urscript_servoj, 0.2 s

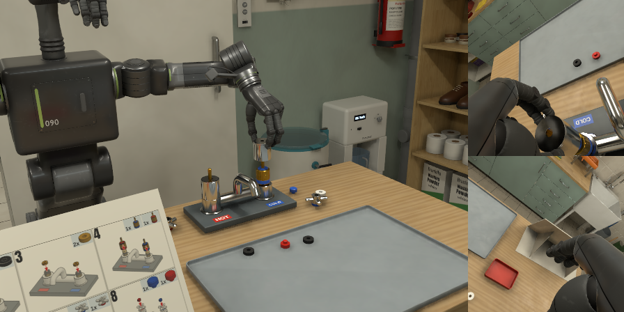R joints 139 3 -75 64 -90 107 -118, 435 39 1340, 0 0 -100, 100 0 0, 96, tips 15 -12 123, 21 106 124, 4 106 125, -13 107 122, -28 104 102. L joints 82 79 -61 113 68 -82 47, 464 409 1022, 0 0 -100, -97 -25 0, 37, tips 15 -20 124, 24 -73 125, 6 -72 125, -10 -41 57, -22 -41 52. Torso joints 259. Camera 1453 -177 1402, -84 43 -34, 46 88 -4
servoj([2.4222, 0.0607, -1.3128, 1.1179, -1.5666, 1.8684, -2.0682]) # right
rq_move(0) # right
set_thumb([0.015, -0.012, 0.123]) # right
set_index([0.021, 0.106, 0.124]) # right
set_middle([0.004, 0.106, 0.125]) # right
set_ring([-0.013, 0.107, 0.122]) # right
set_little([-0.028, 0.104, 0.102]) # right
servoj([1.4259, 1.3806, -1.0563, 1.9793, 1.1795, -1.4267, 0.8209]) # left
rq_move(157) # left
set_thumb([0.015, -0.020, 0.124]) # left
set_index([0.024, -0.073, 0.125]) # left
set_middle([0.006, -0.072, 0.125]) # left
set_ring([-0.010, -0.041, 0.057]) # left
set_little([-0.022, -0.041, 0.052]) # left
set_torso([0.259])

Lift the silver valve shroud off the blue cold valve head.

servoj([2.4231, 0.0599, -1.3124, 1.1167, -1.5664, 1.8688, -2.0686]) # right
servoj([1.4453, 1.3751, -1.0564, 1.9734, 1.1884, -1.4448, 0.8148]) # left
rq_move(196) # left
set_thumb([0.017, -0.042, 0.119]) # left
set_index([0.022, -0.061, 0.123]) # left
set_middle([0.006, -0.062, 0.122]) # left
set_ring([-0.010, -0.042, 0.056]) # left
set_little([-0.022, -0.042, 0.051]) # left
